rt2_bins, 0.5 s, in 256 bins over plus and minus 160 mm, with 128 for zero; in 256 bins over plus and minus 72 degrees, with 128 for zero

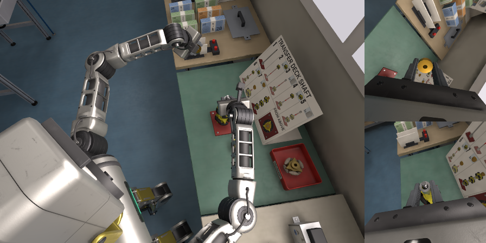R 582 202 223, 31 69 -65, 91 -40 0, 25. L 584 443 308, 57 23 -79, 79 13 60, 35. Base. Camera 237 -134 958, 16 42 -89, 86 -50 -8

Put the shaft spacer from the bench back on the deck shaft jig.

0 128 128 93 128 128 128 220 128 128 128 128 128 128 198 128 128 128
